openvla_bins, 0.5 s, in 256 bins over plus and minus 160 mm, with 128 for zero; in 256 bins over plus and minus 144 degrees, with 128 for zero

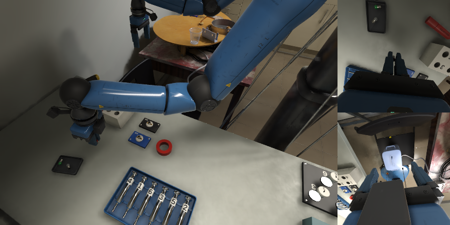R -138 -371 888, 0 65 76, 42 -68 59, 94. L -255 92 590, -15 62 77, 23 -73 64, 10. Base. Camera 606, 0 -65 -76

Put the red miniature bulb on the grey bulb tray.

128 128 128 128 128 128 255 71 165 131 130 120 132 20 128 128 128
